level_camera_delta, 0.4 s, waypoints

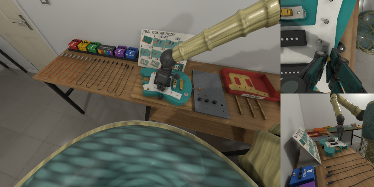R 144 540 427, 1 100 -1, -56 0 -83, 8. Base. Head 7 55. Camera 635, 0 82 57, 100 0 0

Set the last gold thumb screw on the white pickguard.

R496510503501500501492 E500500
